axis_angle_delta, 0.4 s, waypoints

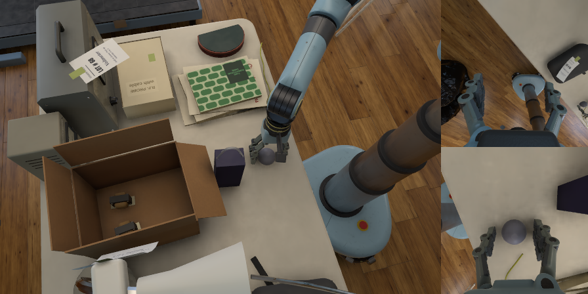R 238 -334 13, 20 9 -98, 56 -83 4, 71. L 614 241 318, 0 0 -100, 0 -100 0, 104. Camera 630 -284 891, -36 -19 -91, -53 85 3

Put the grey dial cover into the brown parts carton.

right position: 0.0 0.0 -0.1; rotation: -0.02 -0.02 -1.00 0.5; gripper: 4.4
left position: 0.0 0.0 0.0
